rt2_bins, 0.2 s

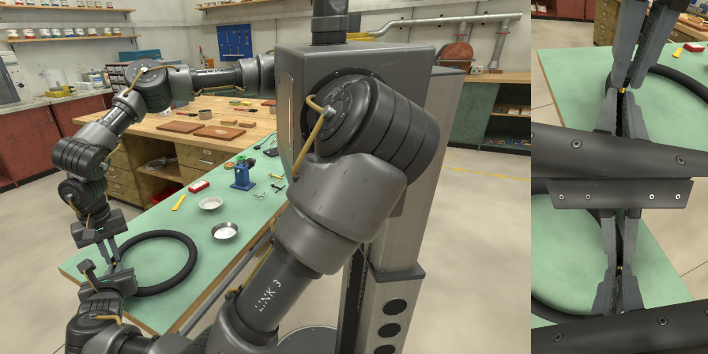R 589 -33 71, 0 0 -100, 86 51 0, 9. L 587 -25 37, 30 -92 -26, -95 -31 0, 9. Base. Camera 207 549 568, -4 -89 -46, -100 8 -5

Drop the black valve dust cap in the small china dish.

0 128 128 128 128 127 205 255 128 128 128 128 128 128 255 128 128 128
